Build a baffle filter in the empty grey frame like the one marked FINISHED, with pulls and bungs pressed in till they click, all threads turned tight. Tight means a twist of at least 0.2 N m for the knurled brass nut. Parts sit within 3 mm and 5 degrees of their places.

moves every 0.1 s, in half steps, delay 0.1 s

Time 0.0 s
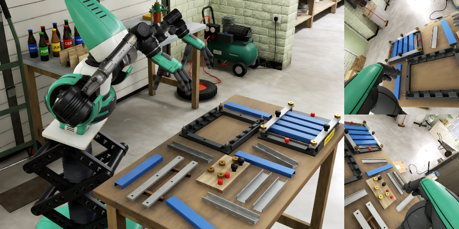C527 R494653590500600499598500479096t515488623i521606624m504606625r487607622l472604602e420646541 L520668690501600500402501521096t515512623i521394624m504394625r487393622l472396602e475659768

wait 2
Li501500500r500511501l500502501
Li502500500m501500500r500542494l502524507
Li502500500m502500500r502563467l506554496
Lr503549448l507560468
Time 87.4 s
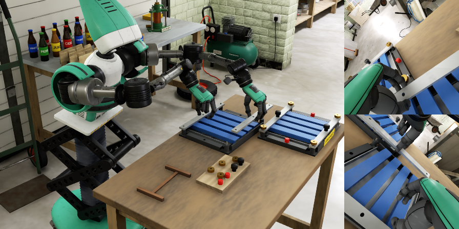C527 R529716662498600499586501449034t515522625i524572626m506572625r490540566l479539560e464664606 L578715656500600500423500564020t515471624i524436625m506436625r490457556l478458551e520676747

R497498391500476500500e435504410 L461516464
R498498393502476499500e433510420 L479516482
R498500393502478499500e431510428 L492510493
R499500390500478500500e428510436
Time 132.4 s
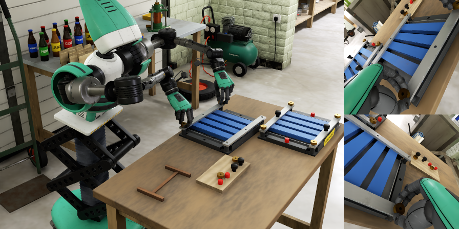C527 R507721655500600501553501415017t515531624i524562625m506564625r490543556l478542550e460656603 L552721710500600501479499598017t516468624i524437625m506436625r490458556l478458551e493671794

R500500500498606501500t501515495i499494498m499492497e523454583 L503500501498606501500t499485495i499506498m500507497
R500498500500596500500t500506498i500498499m500497499e522504550 L504500498498596501500t499494499i499502500m500503499
R500498500500574500500t500499500i500501500m500501500e523552517 L503498496498578501500t500501500i499500500m500500499
R499500498500544500500t500498500 L501498497500546500500t500502500i500499500m500499500
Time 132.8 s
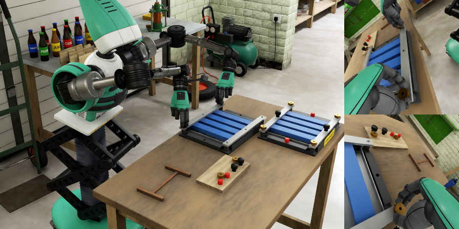C527 R507721655500600500490500400018t514531624i524563625m506564625r490543556l478542550e464652614 L552721711501600500542500591017t516468624i524436625m506435625r490457556l478459551e502666784

Rt500498500i499502500m500501500 L499500498500518500500t499502500i500499500m500498500
Rt500498500i500503500m500502500 L499498498t499501500i500498500m500497501
Rt500497500i500504500m500503500 Lt499503500i500497500m500497500
hold
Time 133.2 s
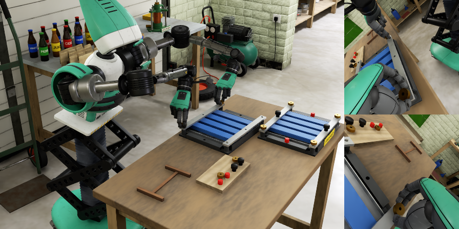C527 R507721655500600499471499404023t514528624i523565625m507566625r490543556l478542550e466657615 L552721710501600500560500580023t517472624i524435625m506433625r490457556l478459551e506665780

Rt501498500m500502500r500499502l500499501 Li500499500
R500498500500498500500r500498506l501498505 L498500501501498502500t499502500i500499500r500501504l500501503
R498498501500488500500i500501501r500499504l500498504 L498498501501488502500
R498498501500472500500r500497504l501499505e492482493 L500498500500472500500i500499500r500503504l501502506e486498521
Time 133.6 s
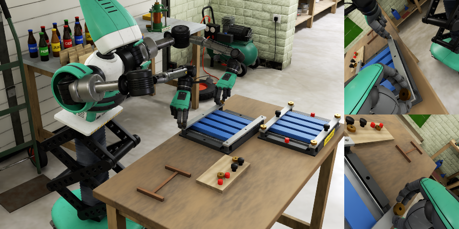C527 R507721655500600499472499404028t515525624i524568625m507569625r490542558l478541552e466657615 L552721710500600500560500580027t516474624i524432625m506431625r490458557l478459552e506665780

R500498500500440500500i500501500r500498504l500500503e480444492 L500498500500440500500r500501505
R499498498500410500500l500500503 L499498503500410500500i500499500l500500503
R497498499500398500500r500500502l500500502e463456456 L496500502499398498500r500499503l500500502e463520542
R497498499500398500500r500500502 L497498499501396497500r500500502l500500502e440532554
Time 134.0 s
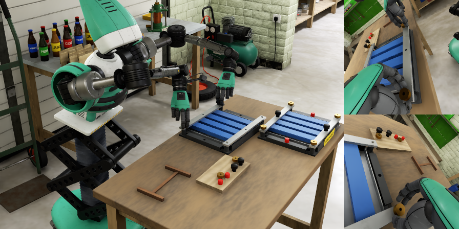C527 R507721655500600500514500401029t515525624i524569625m507569625r490540564l478540557e462649611 L552721711499600500521500598029t515475624i524431625m506431625r490460563l479461557e499667788

R499498498500402500500l501500501 L497498499501400497500r500500502
R497502499500406500500 L498502501499404498500
R500496500502408499500r500501501 L501496497499406498500
R497500499502408499500l500499501e442508429 L499498498500406500500
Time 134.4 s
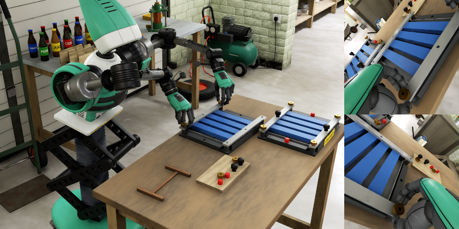C527 R507721655500600499583500444029t515525624i524569625m507569625r490540566l479540559e450646594 L552721710500600500442500581029t515475624i524431625m506431625r490459566l478461559e488674798

R499500498500406500500 L499498498500404500500
R499500498501400502500 L500498500502400499500
R501500497503398501500e442522445 L502500499502398499500e551460460
R501502497502408499500 L502500499502406499500
